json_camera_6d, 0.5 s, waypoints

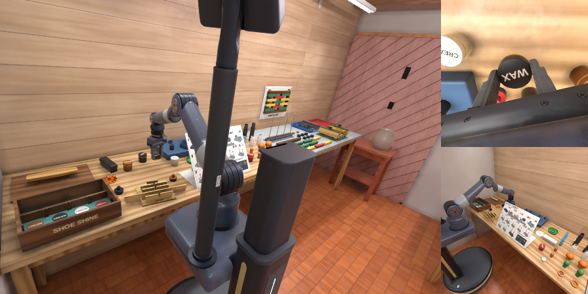R -373 49 1316, -13 91 40, -53 27 -80, 48. Base. Camera 688, 12 -91 -39
{"arm": {"position": [-0.373, 0.049, 1.316], "rotation": [0.835, 0.315, -0.450, -0.534, 0.274, -0.800], "gripper": 0.048}, "base": [0.000, 0.000, 0.000]}

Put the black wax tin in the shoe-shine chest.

{"arm": {"position": [-0.402, 0.042, 1.209], "rotation": [0.836, 0.313, -0.451, -0.534, 0.273, -0.800], "gripper": 0.043}, "base": [0.000, 0.000, 0.000]}
